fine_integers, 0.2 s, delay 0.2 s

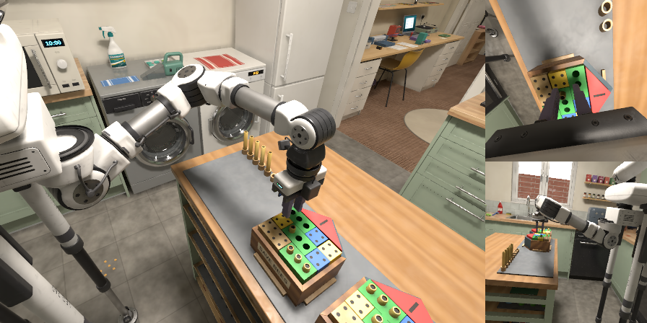R 643 -289 149, 0 -1 -100, 100 -2 0, 27. Base. Camera 316 -536 606, 45 63 -63, 83 -55 4
64303,-28941,14863,22348,22010,-42,2651,0,0,0

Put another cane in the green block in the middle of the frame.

69919,-18862,14858,22355,22017,-48,2651,1,7,1
